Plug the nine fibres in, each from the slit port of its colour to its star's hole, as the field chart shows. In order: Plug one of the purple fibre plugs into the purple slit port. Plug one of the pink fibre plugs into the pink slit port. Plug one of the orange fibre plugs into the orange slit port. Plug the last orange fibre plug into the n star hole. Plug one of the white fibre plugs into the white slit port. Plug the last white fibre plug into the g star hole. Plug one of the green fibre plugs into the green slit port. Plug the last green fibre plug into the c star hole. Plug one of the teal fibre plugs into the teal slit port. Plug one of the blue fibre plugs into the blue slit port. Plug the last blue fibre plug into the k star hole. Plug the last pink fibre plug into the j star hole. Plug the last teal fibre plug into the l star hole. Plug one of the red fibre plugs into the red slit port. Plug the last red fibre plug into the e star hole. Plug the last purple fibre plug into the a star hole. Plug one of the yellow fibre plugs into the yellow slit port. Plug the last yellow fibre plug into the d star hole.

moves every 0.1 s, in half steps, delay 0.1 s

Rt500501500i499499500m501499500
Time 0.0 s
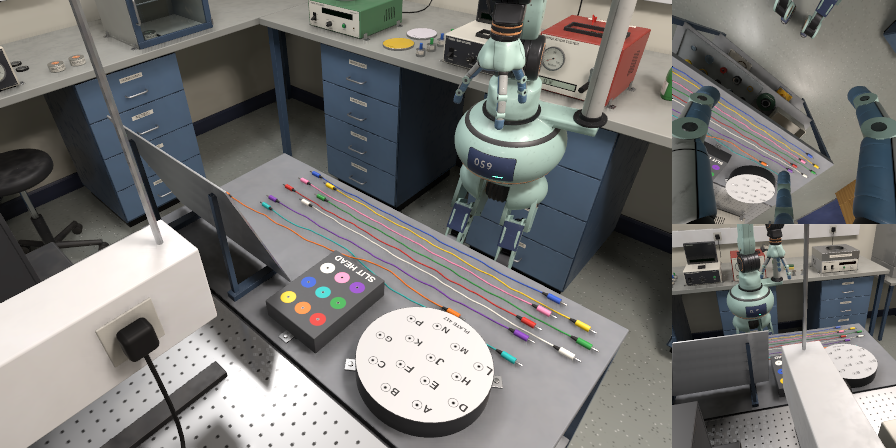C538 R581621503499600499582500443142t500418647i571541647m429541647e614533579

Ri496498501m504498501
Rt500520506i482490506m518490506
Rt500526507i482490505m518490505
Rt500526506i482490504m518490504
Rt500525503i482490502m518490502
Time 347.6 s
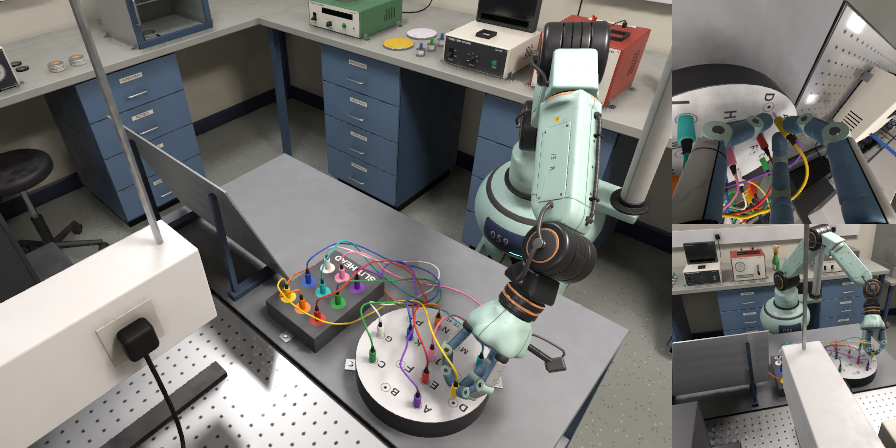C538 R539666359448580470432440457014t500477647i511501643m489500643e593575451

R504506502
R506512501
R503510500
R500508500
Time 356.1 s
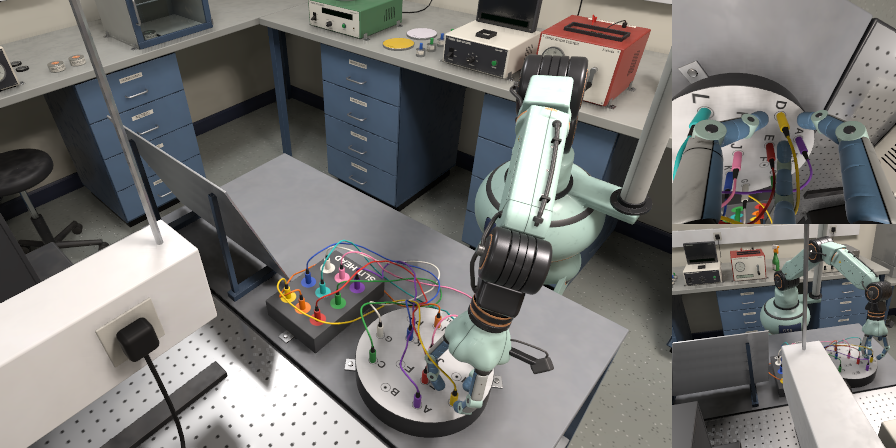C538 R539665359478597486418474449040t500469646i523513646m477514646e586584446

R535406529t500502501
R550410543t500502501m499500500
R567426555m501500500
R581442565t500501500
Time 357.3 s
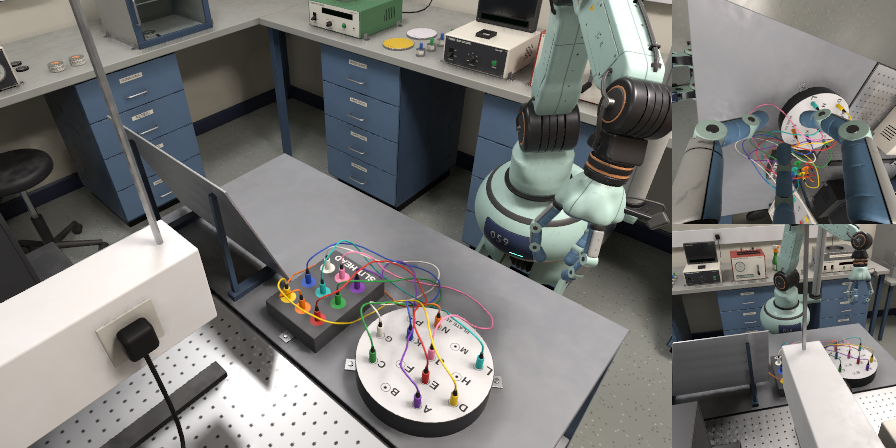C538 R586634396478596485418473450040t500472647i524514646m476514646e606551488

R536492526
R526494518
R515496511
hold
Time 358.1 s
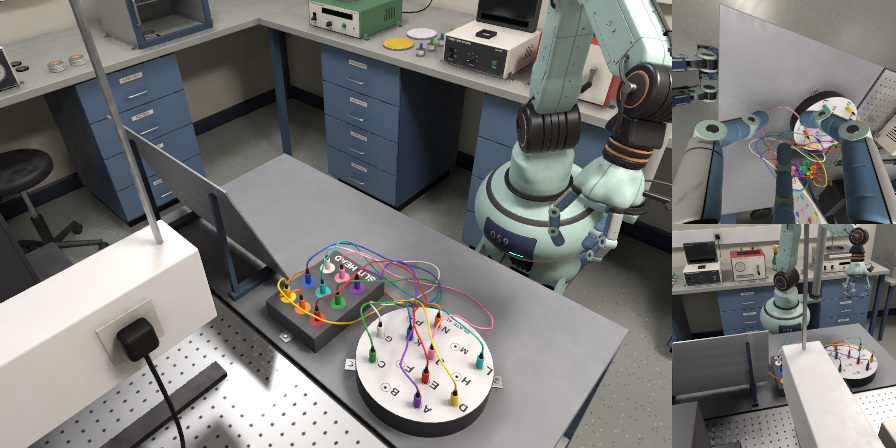C538 R592633400478597486418474449040t500472647i524514646m476514646e607550493

hold
hold
hold
hold
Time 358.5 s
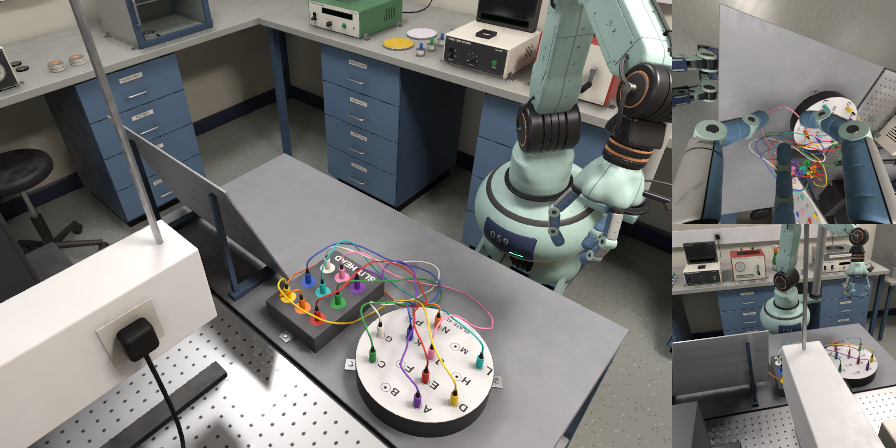C538 R592633400478597486418474449040t500472647i524514646m476514646e607550493

hold
hold
hold
hold
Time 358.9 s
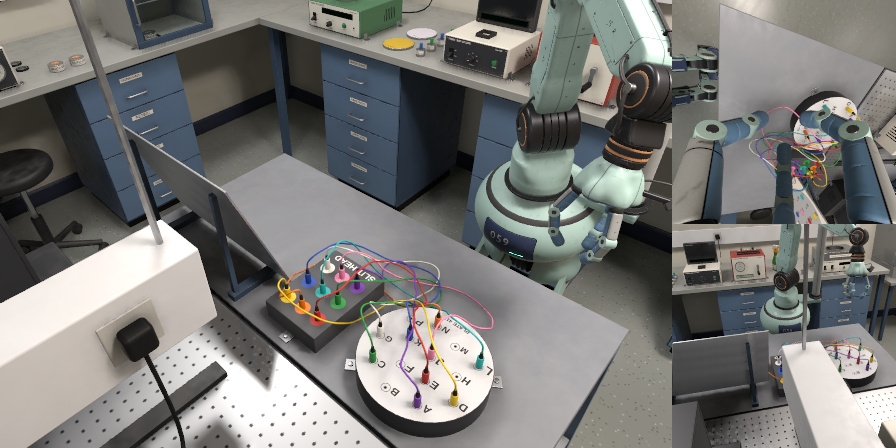C538 R592633400478597486418474449040t500472647i524514646m476514646e607550493

done
